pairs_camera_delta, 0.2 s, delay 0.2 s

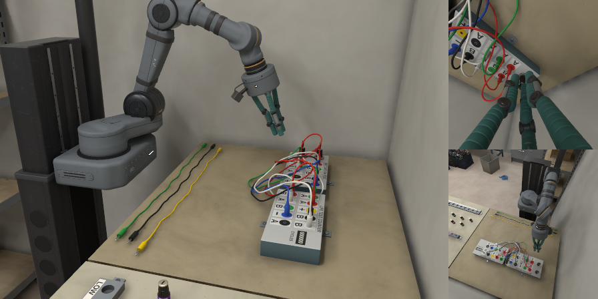R 168 -59 1214, 37 85 37, -87 18 46, 14. Base. Camera 1340, 1 -93 -36

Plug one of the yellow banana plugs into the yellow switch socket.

position x=-49 y=-21 z=+20 rotation rx=+17.4 ry=+10.7 rz=+16.8
